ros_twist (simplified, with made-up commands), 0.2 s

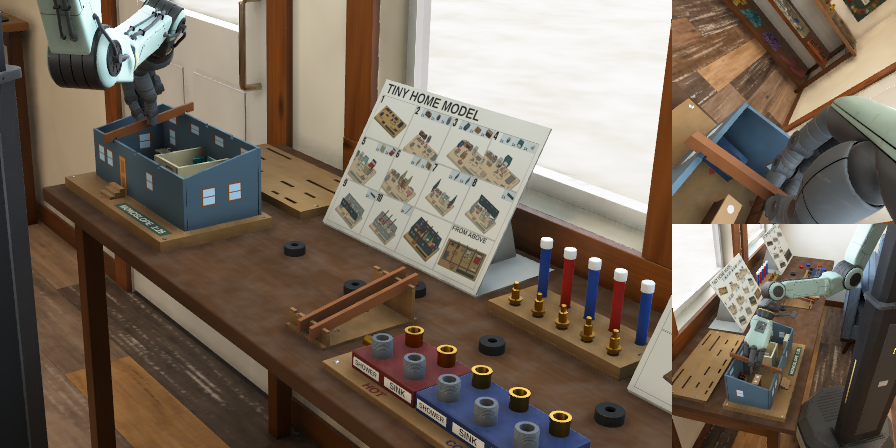R -136 570 140, 6 20 -98, -88 48 4, 3, tips 20 45 148, 30 67 150, 8 67 150, -13 51 67. Base. Camera 1100 -1196 721, -39 85 -36, 91 42 2

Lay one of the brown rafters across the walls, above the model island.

twist: {linear: {x: -0.002, y: 0.003, z: -0.020}, angular: {x: 0.00, y: 0.00, z: 0.00}}
gripper: {position: 0.000}
thumb: {thumb_x: -0.005, thumb_y: -0.001, thumb_z: 0.001}
index: {index_x: 0.000, index_y: 0.000, index_z: 0.000}
middle: {middle_x: 0.002, middle_y: 0.004, middle_z: 0.005}
ring: {ring_x: 0.000, ring_y: 0.000, ring_z: 0.000}
cmd_vel: {linear: {x: 0.000, y: 0.000}, angular: {z: 0.00}}
